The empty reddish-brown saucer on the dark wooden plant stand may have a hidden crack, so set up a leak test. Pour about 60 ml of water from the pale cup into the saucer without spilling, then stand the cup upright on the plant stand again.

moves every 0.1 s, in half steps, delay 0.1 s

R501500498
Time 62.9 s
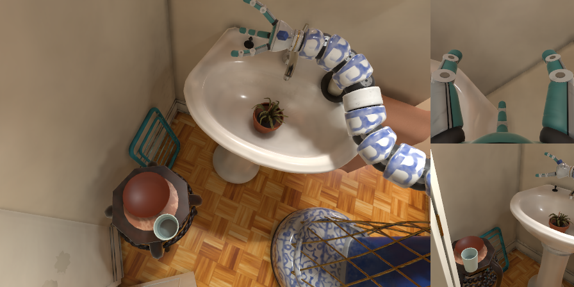C567 R534625398404507526523471593142t500418647i571541647m429541647e626638320

R494500489498500499500
R483500475497498497500
R467502452492496494500
R454502431487494490500
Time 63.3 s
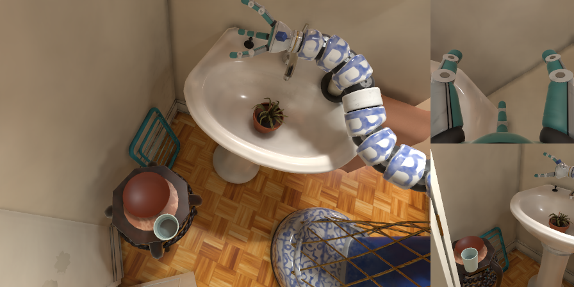C567 R532625394404509525521472594142t500418647i571541647m429541647e624637317

R441504406483492488500
R432506382481492485500
R429514365480490482500
R432516358480492480500
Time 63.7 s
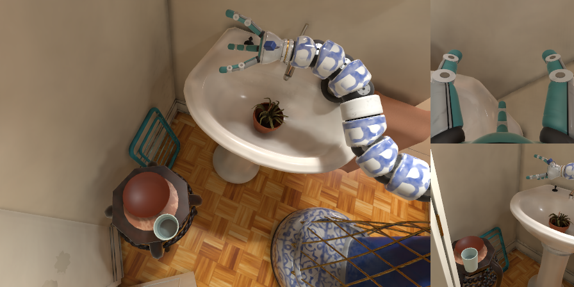C567 R522627379404518520516480597142t500418647i571541647m429541647e619633309

R439520357482492481500
R445524355484492482500
R448530352484492482500
R452534352486494483500
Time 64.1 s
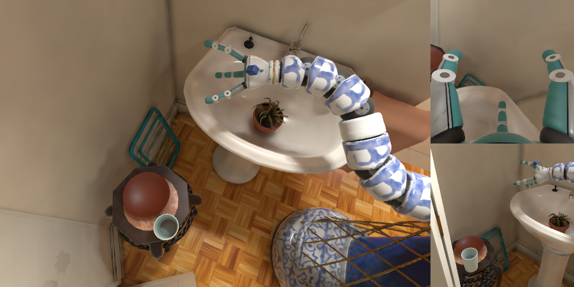C567 R512630354406531512509489599142t500418647i571541647m429541647e612628293

R460540350487494481500
R463544352488494482500
R470550353490494483500
R473554354492496483500
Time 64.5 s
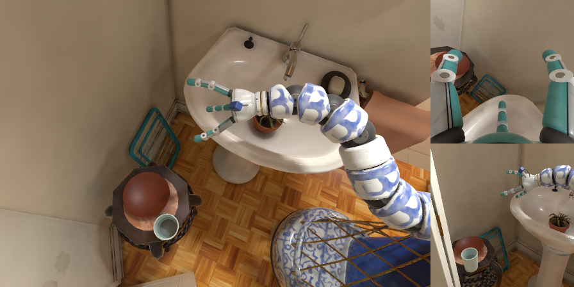C567 R504638329409542506505496600142t500418647i571541647m429541647e609624276

R477560356492496483500e510506419
R482566360494494484500e513516431
R485574366496494485500e515518437
R490580371498496486500e517518438
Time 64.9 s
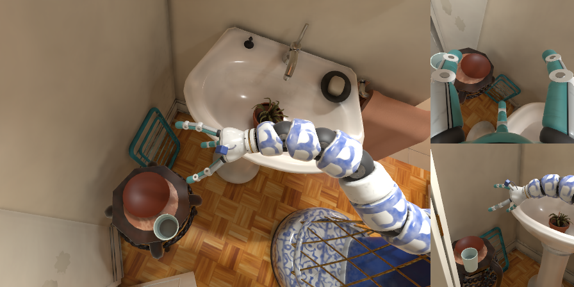C567 R500650301414551501501500600142t500418647i571541647m429541647e611624259

R495590373498496486500e523536449
R499600375498494484500e524542456
R505610386499494487500
R508618398501496487500
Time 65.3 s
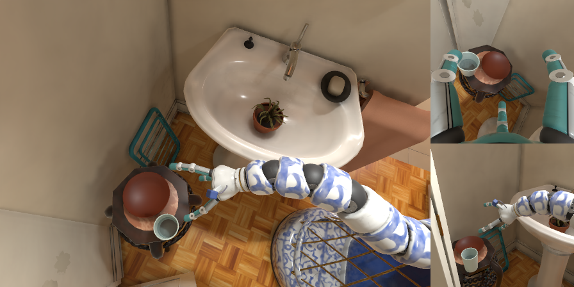C567 R499664282419558499499501600142t500418647i571541647m429541647e614629252

R513620412500494489500
R514610434501496492500
R515594452501496494500
R514572469502496496500
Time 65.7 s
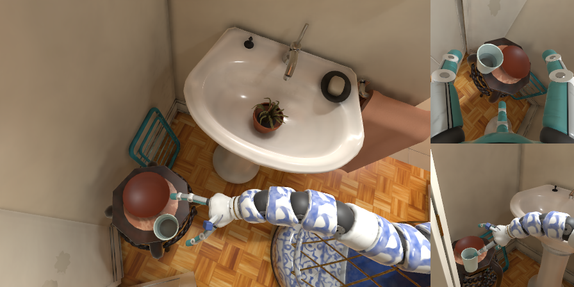C567 R501684268422563497497500600142t500418647i571541647m429541647e618635247

R510548483
R507528490501498498500
hold
hold
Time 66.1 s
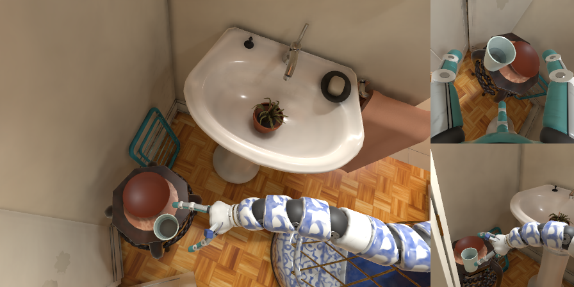C567 R502692265423564497495500600142t500418647i571541647m429541647e619639247

hold
R480516504t500505500i496498500m504498500
R460530506
R439546510t500504500i496498500m504498500
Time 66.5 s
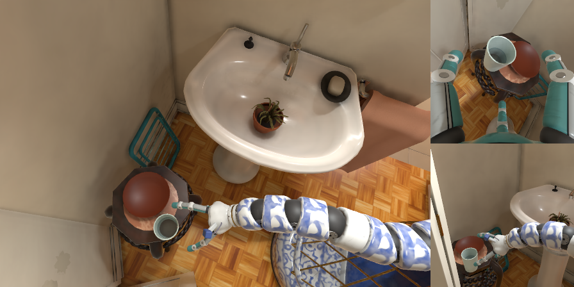C567 R501693265423564497496500600142t500421647i568539647m432539647e619640247

R431554507t500505501i493496502m507496502
R430554506t500501500i499499500m501499500
R436554502t500506501i491495502m509495502
R447546500t500498499i502501499m498501499
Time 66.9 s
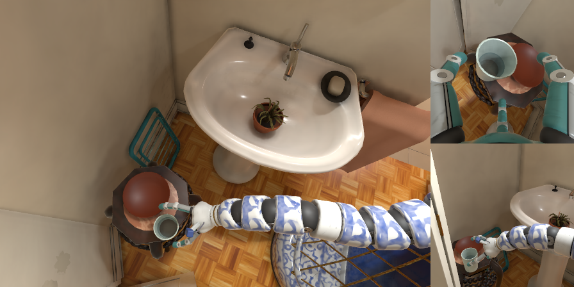C567 R489702266423564498496499600132t500425647i563537648m437537648e609642257

R461536500
R475522502i505503498m495503498
R489512500t500499500
hold
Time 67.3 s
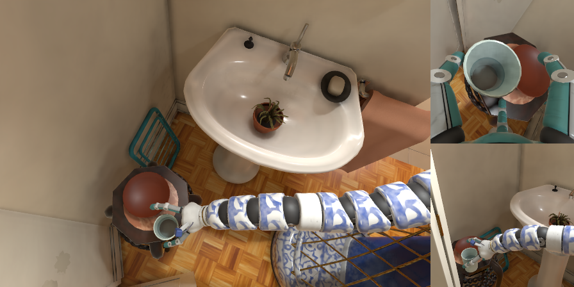C567 R482708266423564497496499600135t500424646i565538647m435537647e600643266

hold
hold
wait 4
R499502497
hold
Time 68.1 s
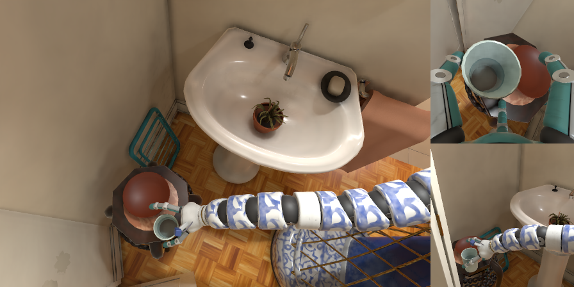C567 R482708266423564497495500600136t500424647i566538646m434538646e600643267

hold
hold
Rt500506500i495497500m505497500
hold
Ri496497500m504497500
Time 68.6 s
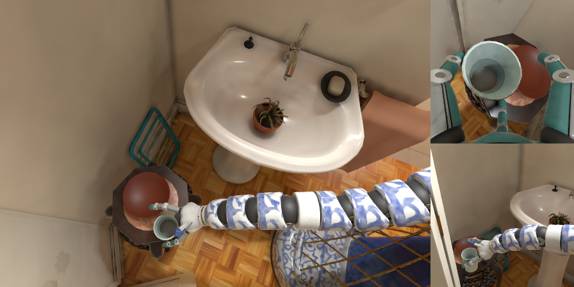C567 R482708266423564497495500600127t500429647i562536647m438536647e599643267

Rt500502500i496497500m504497500
Ri496497500m505497500
Rt500502500i495498500m505498500
Rt500503500i495498500m505498500
Rt500504500i495498500m505497500
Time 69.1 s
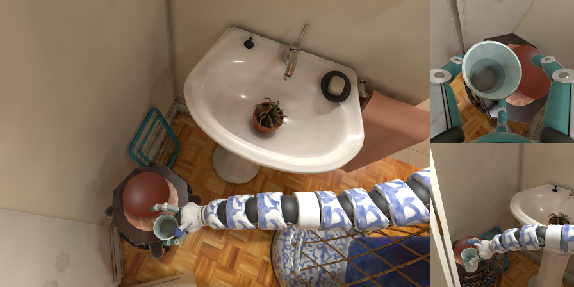C567 R482708266423564497495500600116t500432647i556532646m444532646e599643267

Rt500504500i495497500m505497500
Rt500499500i495497500m505497500
Ri495497500m505497500
Ri495497500m505497500
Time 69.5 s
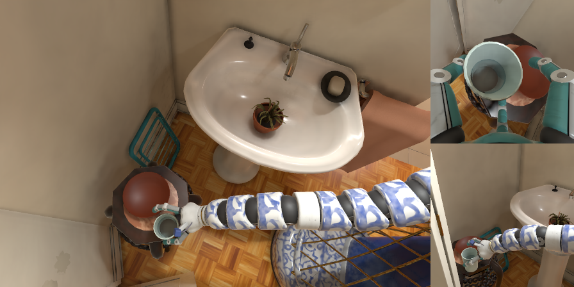C567 R482708266423564497495500600106t500434647i550529646m450529646e599643267

Ri495497500m505497500
Ri495497500m505497500
Ri496497500m505497500
Ri496497500m504497500
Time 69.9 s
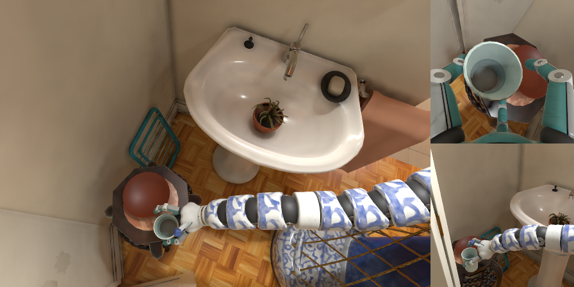C567 R482708266423564497495500600098t500432647i544526646m456525646e599643267

Ri496497500m504497500
Ri496498500m504498500
Ri496498500m504498500
Ri496498500m504498500
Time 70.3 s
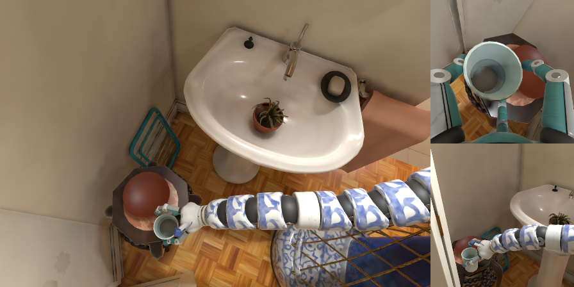C567 R482708266423564497495500600090t500432647i539523646m461522646e599643267

Ri496498500m504498500
Ri496498500m504498500
Ri496498500m504498500
Ri496498500m504498500
Ri496498500m504498500
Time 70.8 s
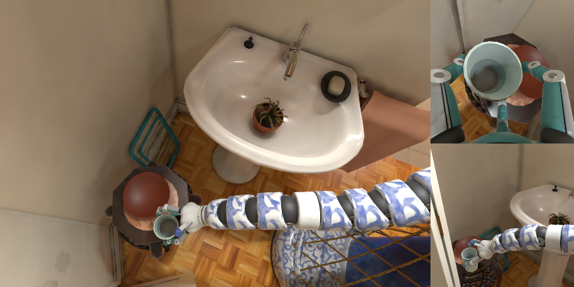C567 R482708266423564497495500600081t500432647i534520647m467519647e599643267

Ri496498500m504498500
Ri496497500m504497500
Ri496497500m504497500
Ri496497500m500499500
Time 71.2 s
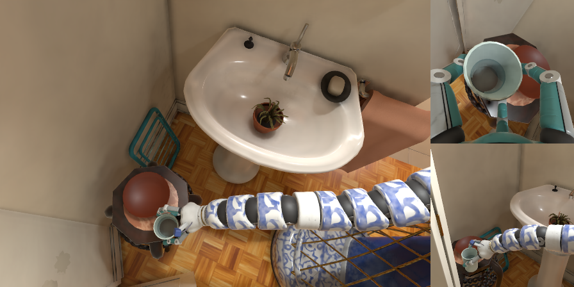C567 R482708266423564497495500600076t500432647i530517647m470517647e599643267

Rt500512500i496498499m504498499
Rt500519500i489494496m512493496
Rt500524499i481489492m520488492
Rt500522499i480486490m522486490
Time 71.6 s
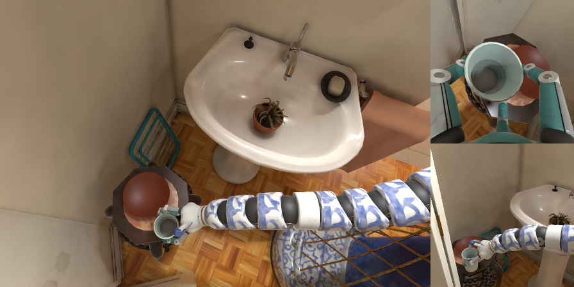C567 R482708266423564497495500600069t500438646i527518646m472518646e599643267

Ri481485491m521485490
Rm519484491
hold
hold
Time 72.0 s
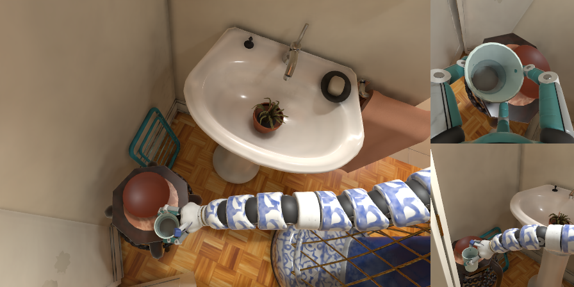C567 R482708266423564497495500600067t500439646i526518646m475519646e599643267

R501488498
R500472500
R496450505504500502500
R489436515510498502500
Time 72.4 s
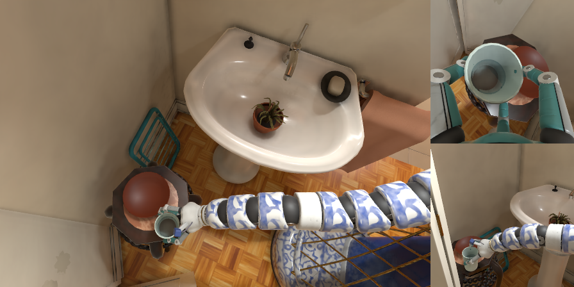C567 R482705266424564497495500600067t500438646i525518646m475518646e600642266

R478432530518496504500i485485492m516484491
R470442543526492505500
R463454554532488508500
R459464556534484507500
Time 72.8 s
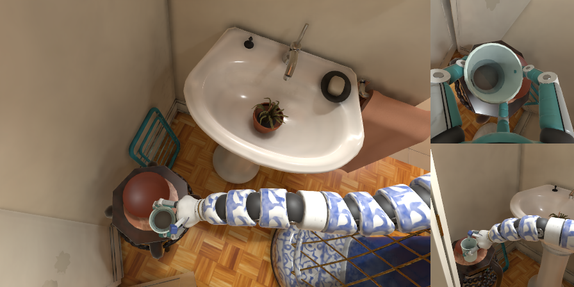C567 R477694273422562502491486599066t500438646i525518645m475518646e597638266

R460474555535480505500
R463484549531478503500i486484493m516484492
R466492546530476500500
R464494545529476498500
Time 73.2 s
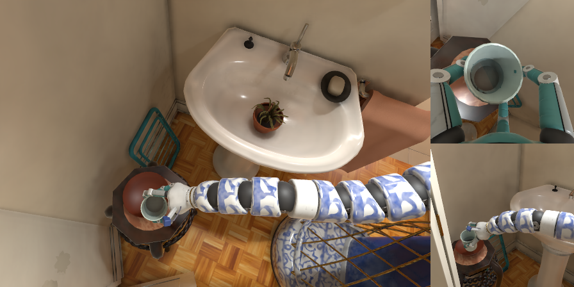C567 R471690281420560504481469593066t500438646i525518645m475518646e593636271

R464494545530476496500
R468500543528474495500
R469502539527474493500
R468498543527474493500
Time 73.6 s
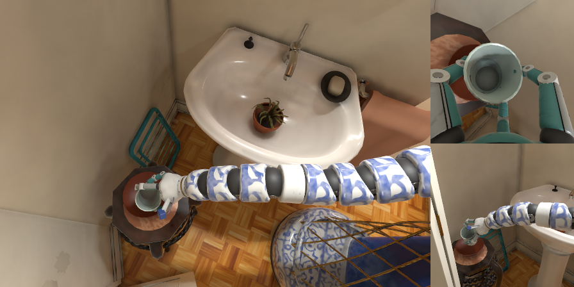C567 R465690288421561504468453582066t500437646i525518645m475517646e586632281

R470504537526472490500
R469500539526474490500
R476506533523476488500t500522500i487484493m515484492e436436564
R479504528520480489500e441438548
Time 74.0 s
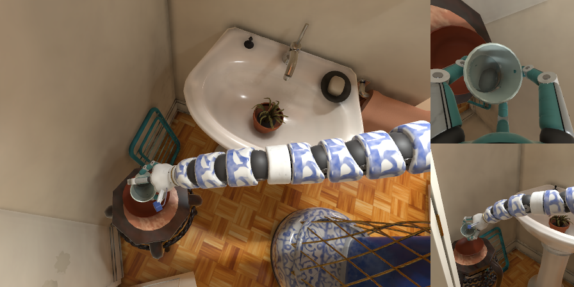C567 R459691295424565502453443567066t500437646i525517645m475517646e577624293

R481502522517484492500e447444535
R487500514512488492500e454448523
R492498512e468462517
Re483478508
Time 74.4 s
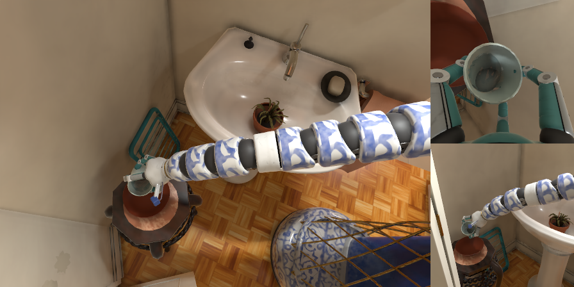C567 R456692299427568502445439557066t500437646i525517645m475517646e568615299

hold
hold
R502498501i488484493m514484492
hold
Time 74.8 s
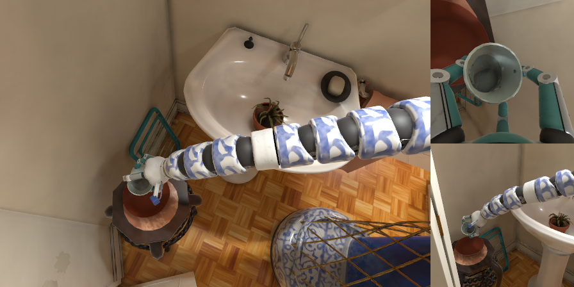C567 R456692299427569502444439556066t500437646i525517645m475517646e566613300

R503498499
hold
hold
hold
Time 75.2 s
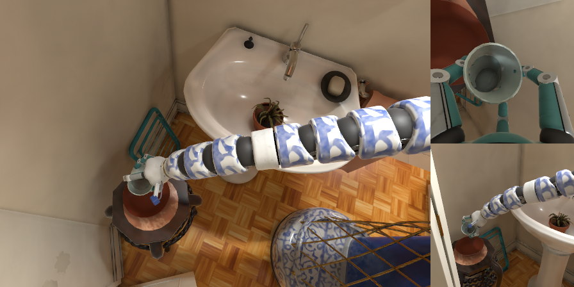C567 R456692299427569502444439556066t500437646i525517645m475517646e566613300

Ri489483494
hold
hold
hold
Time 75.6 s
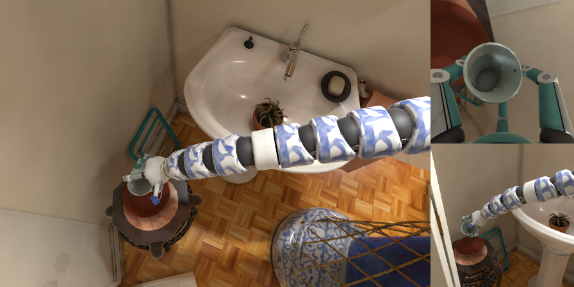C567 R456692299427569502444439556067t500437646i525517646m475517646e566613300

hold
hold
Rm513483493
hold
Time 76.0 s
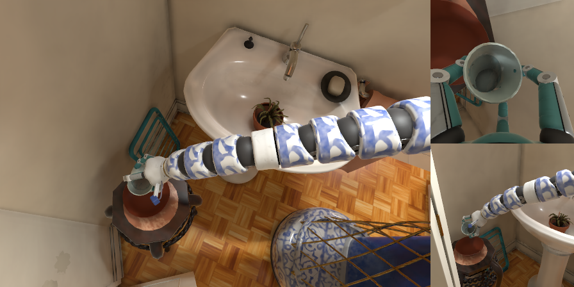C567 R456692299427569502444439556067t500437646i525517646m475517646e566613300

hold
hold
hold
hold
